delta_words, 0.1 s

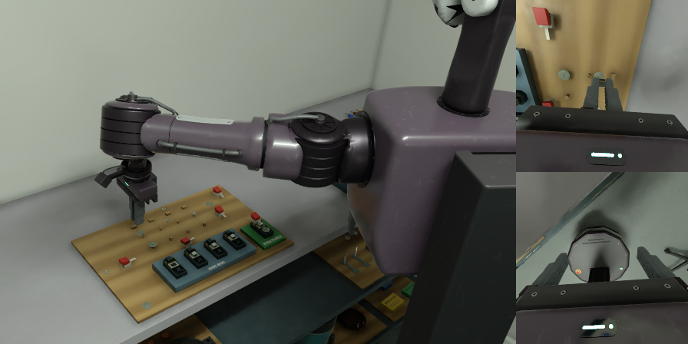R 366 847 1119, 0 100 0, 99 0 15, 110. L -221 831 1078, -2 100 2, -64 -3 77, 9. Base. Camera 888, 4 53 85, 100 -8 0

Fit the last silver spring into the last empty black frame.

R right 0 tipaway 0 L right 31 up 6 near 42 tipaway 3 tipleft 2 close 1 B500500500
